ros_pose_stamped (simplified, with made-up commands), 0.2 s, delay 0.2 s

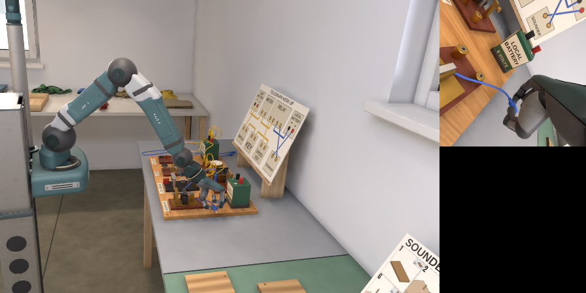R 572 -267 48, 0 -33 -95, 100 -8 3, 0, tips 18 36 105, 19 56 108, 6 45 63. Base. Camera 38 -1443 755, 39 86 -33, 92 -39 7
pose: {position: {x: 0.5715, y: -0.2669, z: 0.0483}, orientation: {x: 0.726, y: 0.667, z: -0.112, w: 0.121}}
gripper: {position: 0.0000}
thumb: {thumb_x: 0.0177, thumb_y: 0.0356, thumb_z: 0.1054}
index: {index_x: 0.0188, index_y: 0.0563, index_z: 0.1080}
middle: {middle_x: 0.0064, middle_y: 0.0447, middle_z: 0.0630}
base: {forward: 0.0000, left: 0.0000, turn_left: 0.000}

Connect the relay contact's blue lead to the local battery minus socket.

pose: {position: {x: 0.5750, y: -0.2635, z: 0.0668}, orientation: {x: 0.726, y: 0.667, z: -0.112, w: 0.121}}
thumb: {thumb_x: 0.0200, thumb_y: 0.0525, thumb_z: 0.0963}
index: {index_x: 0.0222, index_y: 0.0393, index_z: 0.0959}
middle: {middle_x: 0.0064, middle_y: 0.0447, middle_z: 0.0629}
